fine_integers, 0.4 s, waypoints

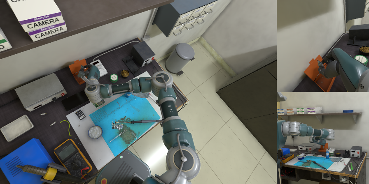R 662 -314 100, 82 4 -57, 7 -100 4, 3, tips 15 34 124, 15 61 126, 7 45 62, -11 43 56, -22 42 51. Camera 290 -48 848, 5 -44 -90, -79 -57 23
66208,-31390,10007,-27814,-1257,-14504,345,1481,3441,12407,1539,6087,12572,654,4487,6235,-1057,4324,5587,-2237,4177,5096

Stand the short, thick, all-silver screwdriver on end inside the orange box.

66339,-31299,9744,-27809,-1288,-14558,0,1581,4041,12207,1639,5487,12372,654,4487,6435,-1057,4224,5687,-2128,4129,5155
